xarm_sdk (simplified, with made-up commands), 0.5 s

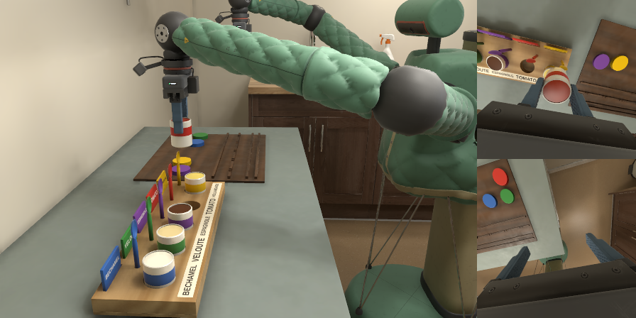R 703 -231 294, 0 0 -100, 0 -100 0, 110. L 798 473 193, 0 0 -100, 0 -100 0, 50. Base. Camera 595 1368 429, 7 -94 -34, -100 -7 -1
right.set_servo_cartesian([702.8, -230.6, 294.2, 179.9, 0.1, 0.0])
right.set_gripper_position(850)
left.set_servo_cartesian([797.8, 472.9, 193.2, 179.7, 0.0, 0.1])
left.set_gripper_position(383)
base.move(0.0, 0.0, 0.0)

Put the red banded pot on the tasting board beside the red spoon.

right.set_servo_cartesian([702.8, -230.4, 294.3, 179.9, 0.1, 0.0])
left.set_servo_cartesian([770.9, 566.6, 179.9, 180.0, 0.0, 0.1])
left.set_gripper_position(352)
base.move(0.1, 0.0, 0.0)
